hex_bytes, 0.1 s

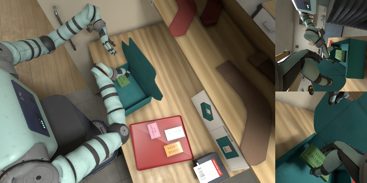R -76 825 440, 1 100 0, 85 -1 53, 53, tips 13 6 105, 18 72 106, 3 72 106. L -112 714 557, 60 78 -18, -10 30 95, 60, tips 12 -3 105, 18 -76 105, 3 -76 105. Base. Camera 912, 2 92 40, 100 -2 0

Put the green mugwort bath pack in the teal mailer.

80D8018C48008008008628008008008008008008008008008008008008008008003F5800800800800800800800800800800800800
